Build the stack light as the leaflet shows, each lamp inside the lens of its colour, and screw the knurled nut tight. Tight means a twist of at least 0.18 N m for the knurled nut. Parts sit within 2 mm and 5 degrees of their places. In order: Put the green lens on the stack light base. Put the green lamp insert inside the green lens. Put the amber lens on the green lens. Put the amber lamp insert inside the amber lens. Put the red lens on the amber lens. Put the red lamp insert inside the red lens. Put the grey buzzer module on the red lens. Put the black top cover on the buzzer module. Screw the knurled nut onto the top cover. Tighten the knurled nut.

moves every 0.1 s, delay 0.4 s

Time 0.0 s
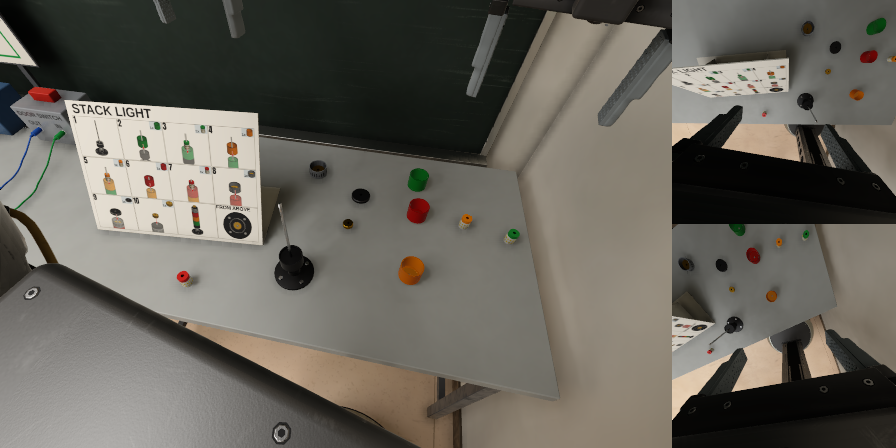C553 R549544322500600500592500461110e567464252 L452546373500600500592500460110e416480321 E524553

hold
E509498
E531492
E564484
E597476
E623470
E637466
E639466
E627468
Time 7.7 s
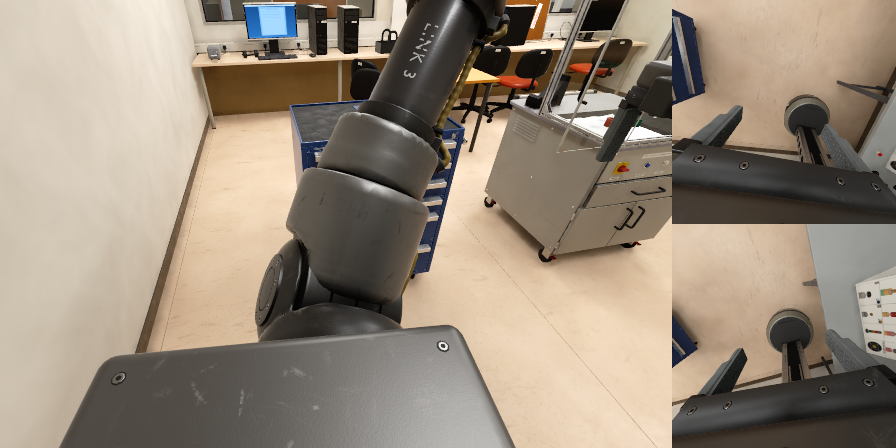C538 R602549232500600500512500401110e553469182 L598552342500600500512500401110e537485347 E584538

B504500499
B500500494
B499500487
B499500479
B499500472
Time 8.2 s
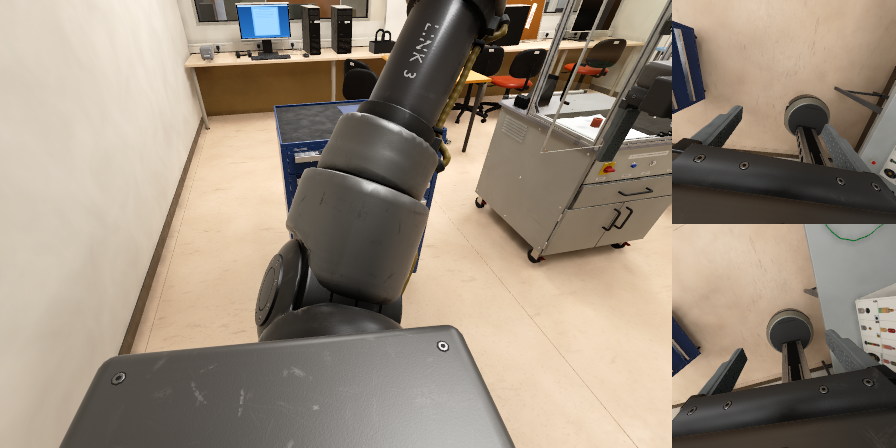C538 R602549232500600500512500401110e550469181 L598552342500600500512500401110e534485347 E584538

L503501498 B500500465
B500500459
R499499498 B500500454
B500500448
L500499499 B500500442
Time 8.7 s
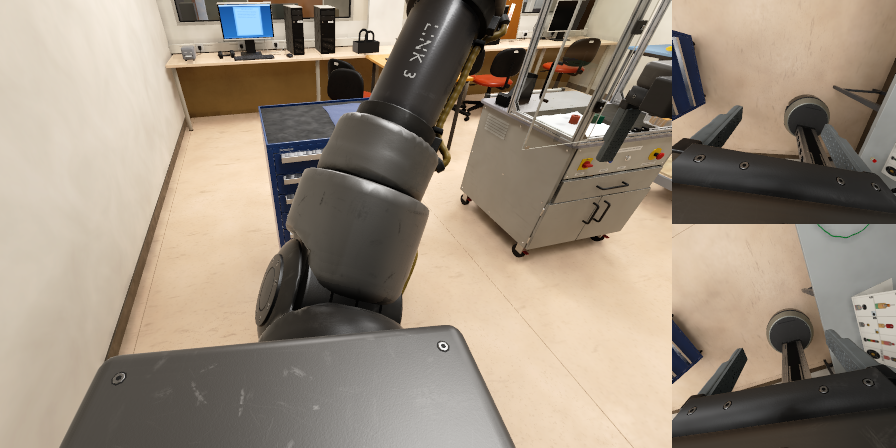C538 R602549232500600500512500401110e550469180 L598552341500600500512500401110e537485346 E584538

B500500437
B500500434
L500500499 B500500428
B500500425
B500500422
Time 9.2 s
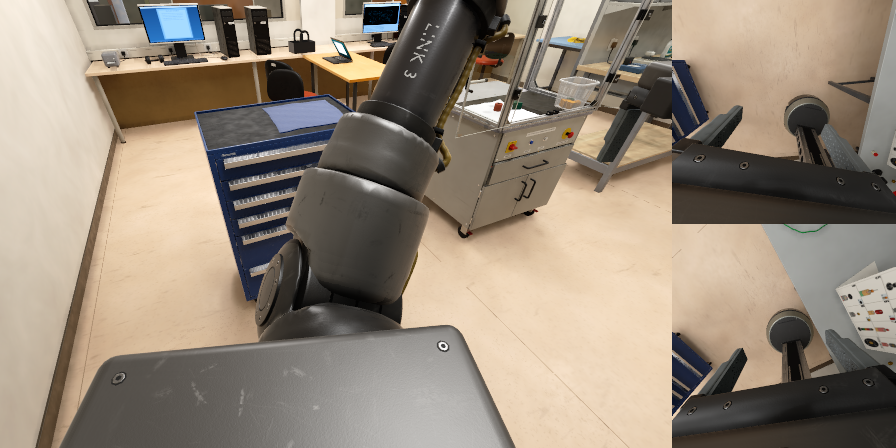C538 R602549232500600500512500401110e550469180 L598551341501600500512500401110e538485345 E584538

B500500420
R500500499 B500500418
B500500418
B500500416
B500500416
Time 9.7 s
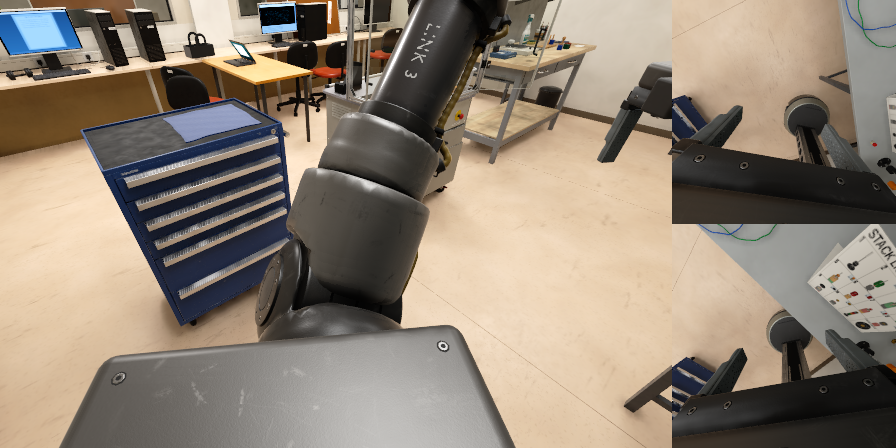C538 R602549232500600500512500401110e549469179 L598552341500600500512500401110e539485345 E584538

B500500415
B500500418
B500500419
B500500421
B500500424
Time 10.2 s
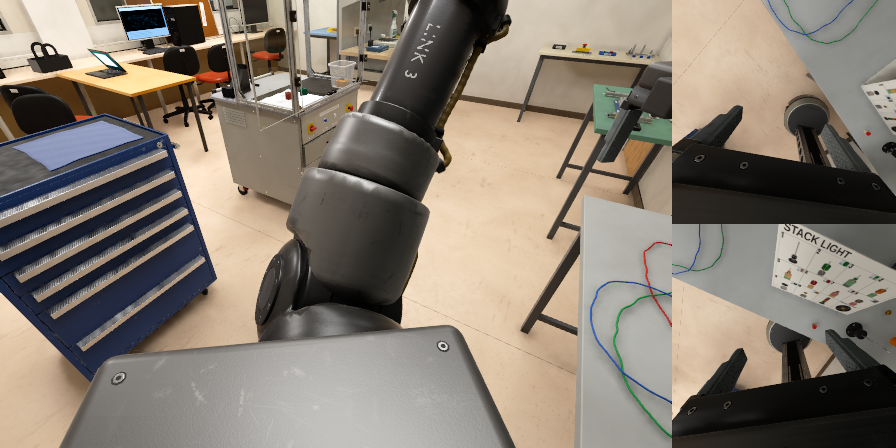C538 R603549232500600500512500401110e549469179 L598552341500600500512500401110e539485345 E584538

B500500426
B500500431
B500500435
B500500441
B500500446
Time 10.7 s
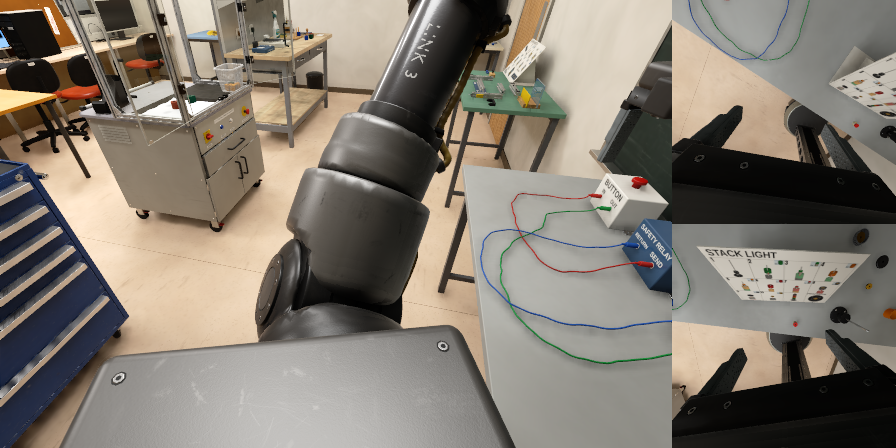C538 R603549232500600500512500401110e550469180 L598552341500600500512500401110e539485345 E584538

B500500451
R499500501 B500500457
B500500464
L499500501 B500500470
B500500477
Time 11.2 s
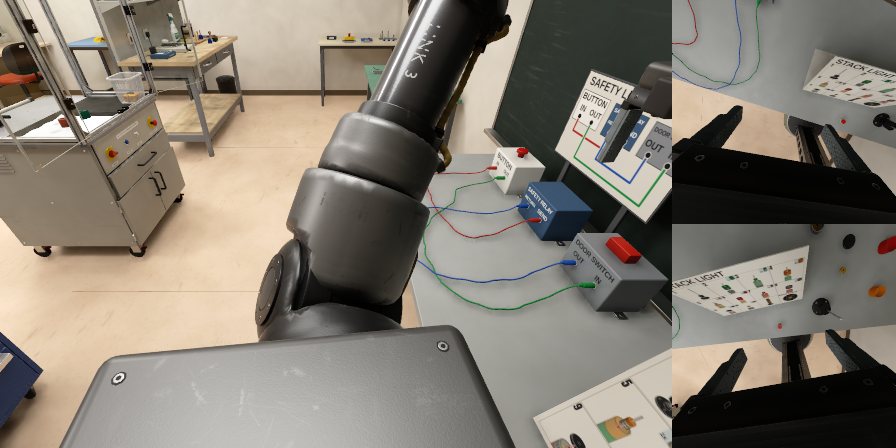C538 R603549232500600500512500401110e550469180 L598552341500600500512500401110e538485346 E584538

R499499501 B500500484
R499499502 L499499502 B500500491
L499499501
R500500501
hold
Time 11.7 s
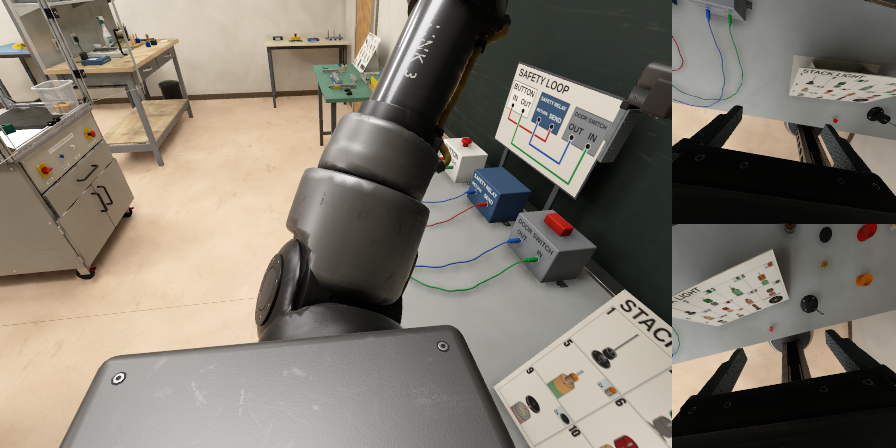C538 R602549232500600500512500401110e551469181 L598552341500600500512500401110e536485347 E584538

hold
hold
E496500
E481501
E457501
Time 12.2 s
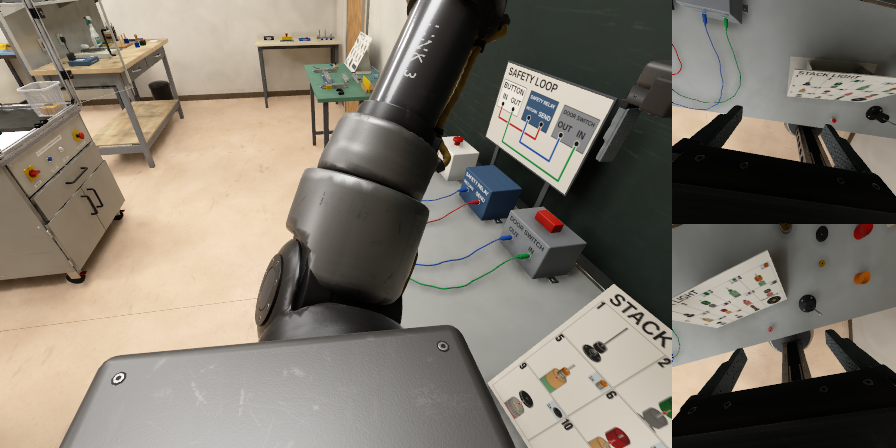C538 R602549233500600500512500401110e551469182 L598551341500600500512500401110e535485347 E584538

E427502
E399503
E373504
E353504
E340505
E333505
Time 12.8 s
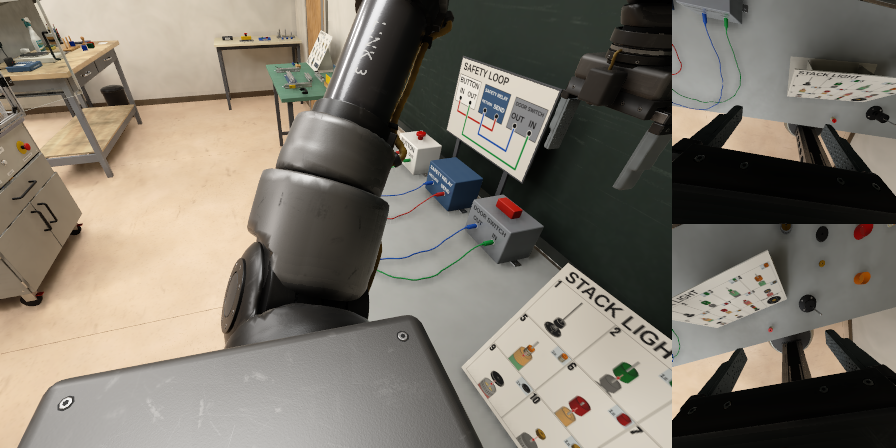C538 R600549253500600500532500405110e560469193 L573551359501600500532500405110e510485351 E572538

E336505
E345505
E361504
E383503
E411502
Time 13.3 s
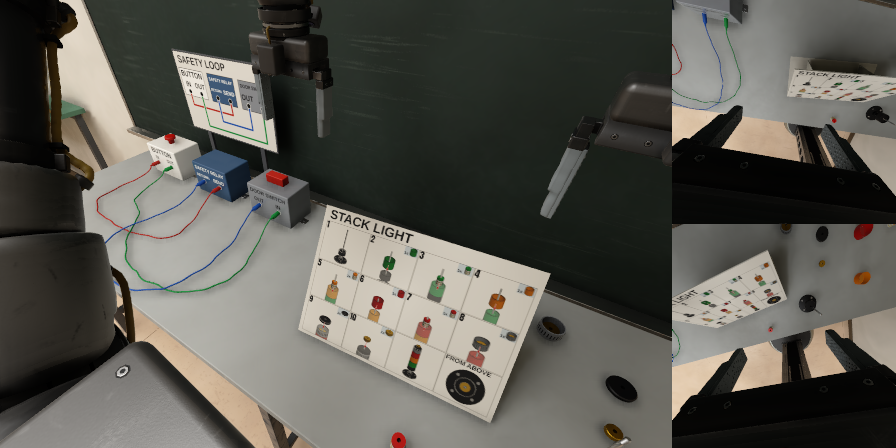C540 R551548318500600500591500458110e567469247 L455551371500600500591500458110e418484320 E525540

E443502
hold
hold
hold
hold
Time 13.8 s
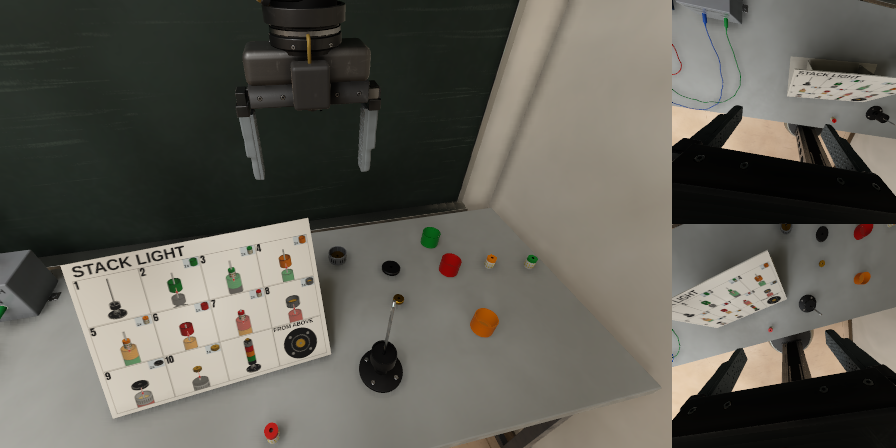C541 R482548329500600500596500527110e540468286 L375550309500600501596500527110e379484246 E485541

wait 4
L498499498
L494498494501499500500
L490497490502499499500
L486497486503499499500
L483497482504498498500e490501475
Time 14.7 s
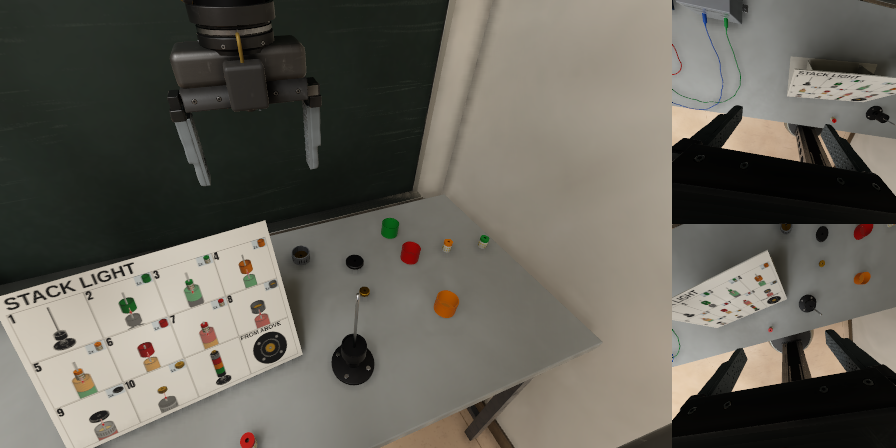C541 R478548329500600500595500531110e538468288 L372550303500600501595500530110e379484240 E483541

L481497478504498498500e489502469
L480498474505498497500e487504465
L479501472506499497500e485508462
L479504470506499496500e483513459
L480508469506499495500e482517457
